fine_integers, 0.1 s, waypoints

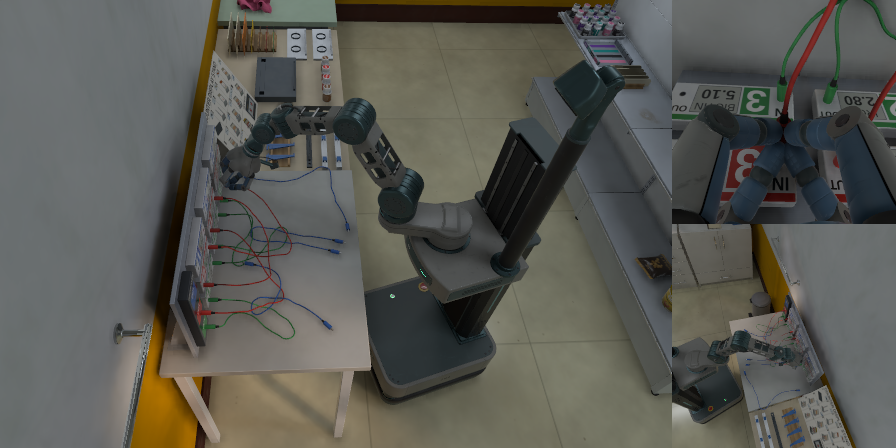R 668 -373 963, 49 -11 -86, 75 56 35, 6, tips 0 -15 155, 14 0 154, 0 10 152, -9 0 152. Base. Camera 752 764 2189, -23 -57 -79, -94 33 4
66792,-37320,96338,12588,23034,1948,621,0,-1527,15455,1359,0,15445,0,995,15239,-936,0,15221,0,0,0

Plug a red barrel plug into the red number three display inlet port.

68467,-37811,97407,12547,23569,2001,86,0,-729,15054,-40,0,14645,0,1,14741,-39,0,14724,3,0,0
